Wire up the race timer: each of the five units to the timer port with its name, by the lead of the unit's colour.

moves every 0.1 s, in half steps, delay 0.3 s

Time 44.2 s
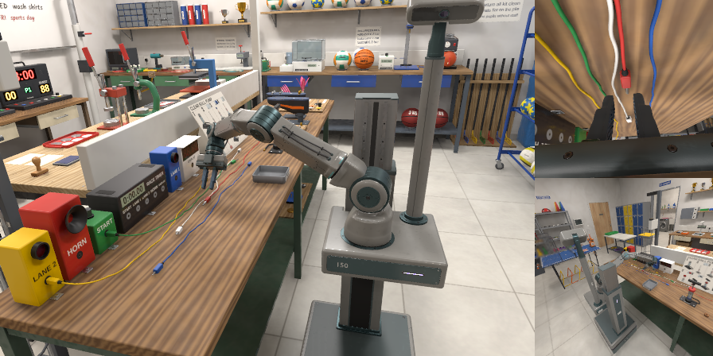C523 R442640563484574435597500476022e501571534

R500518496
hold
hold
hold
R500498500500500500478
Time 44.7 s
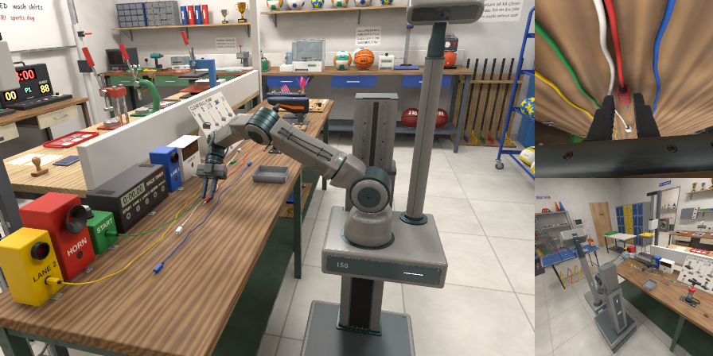C523 R442647560484574435597500476022e500572532

hold
hold
R500500500
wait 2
R501482498
R502466489
R509460457500502500500e507456456
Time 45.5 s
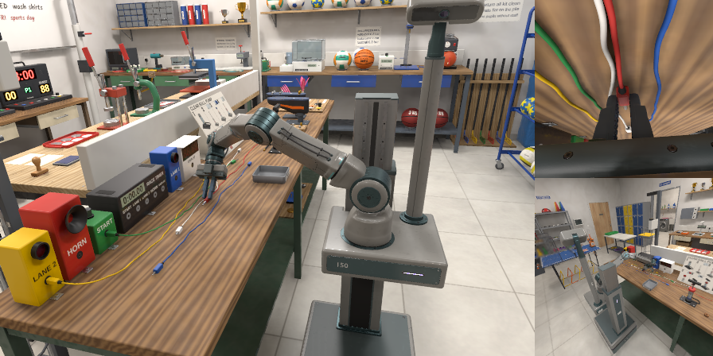C523 R442647560484574435597500476013e500572532

R517468419500504500500
R521472392500506500500
R522476383500506500500
R516484380498506499500
R508490378500506500500e531448419
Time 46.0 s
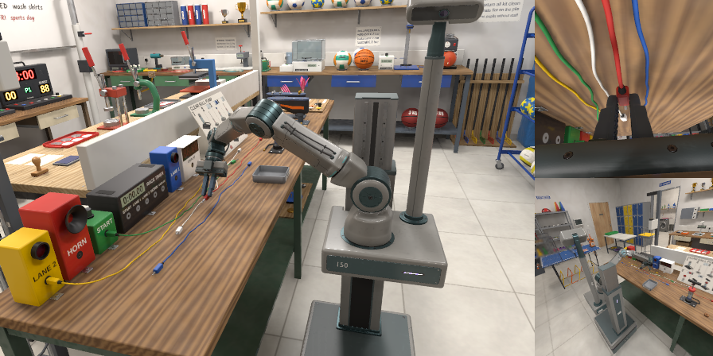C523 R444640549482574435597501474013e501564525

R501494378500508500500e532456421
R497496378500510500500e534460425
R492498378500510500500
R490500378500510500500
R488500377500512500500
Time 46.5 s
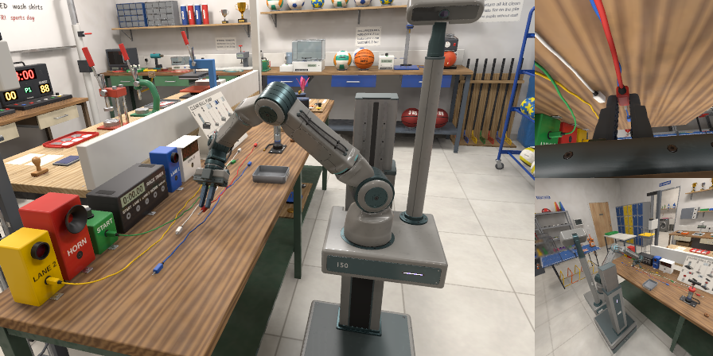C523 R446637519478574436595500468013e509549504

R487498379500518500500
R478498383500526500500
R469498390500534500500e538482439
R457498394499546502500
R453496398501554503500
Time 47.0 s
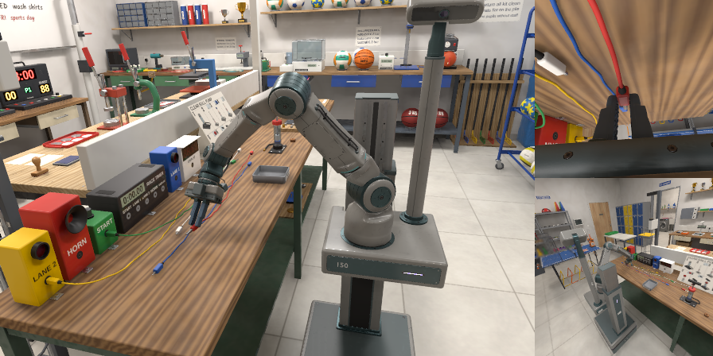C523 R443637489471574439590500457013e518541489

R448494403501560503500
R446496406500560500500
R438498420503556495500
R425496438506552490500e498542411
R411492462508544486500e479568400
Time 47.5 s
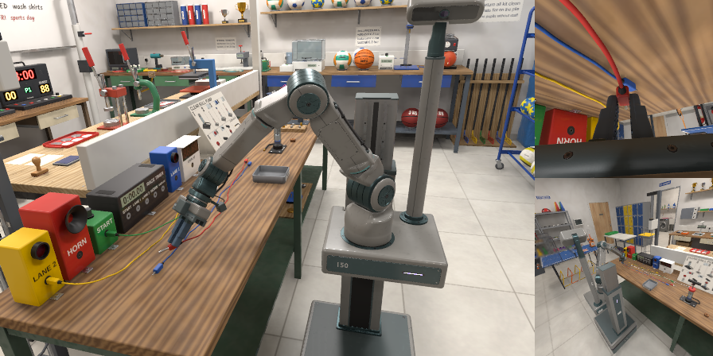C523 R432637463448574457564500423013e528537474

R406494478507540483500e462590402
R406494494505540487500e454598420
R410494499502544497500
R418492498499548509500
R424492500500550521500
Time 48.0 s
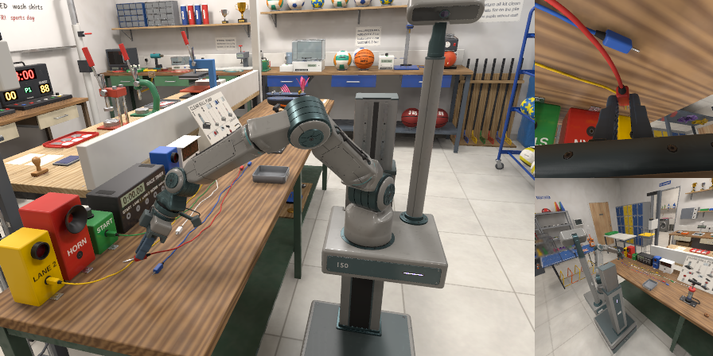C523 R413636451445582483529500404013e526549452

R431496504499548525500
R438504508500542521500
R447510511500534512500
R458514513500524504500
R473512510499516502500
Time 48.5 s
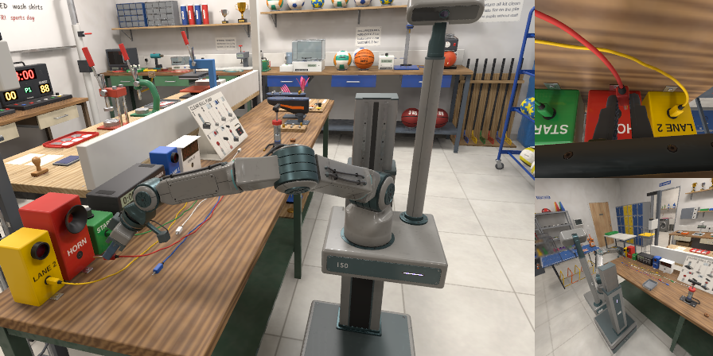C523 R395635451436577505493501400013e518572438

R487506506
hold
hold
R495500504
R489500507500498500500
